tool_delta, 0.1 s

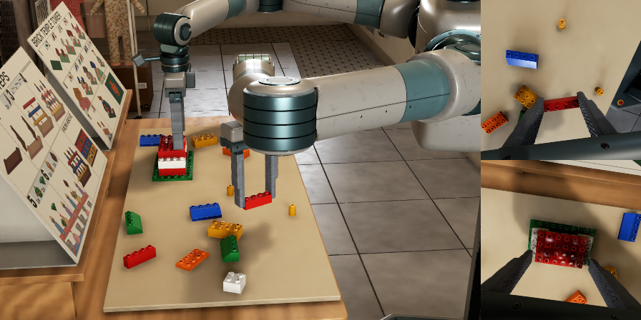R -160 616 1530, 0 100 0, -5 0 100, 107. L 19 633 1234, 0 100 -1, 86 0 52, 62. Base. Camera 711, -1 41 91, 100 2 0

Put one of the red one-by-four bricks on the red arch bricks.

R477536487500500493460 L584503486500500512485 B500500500
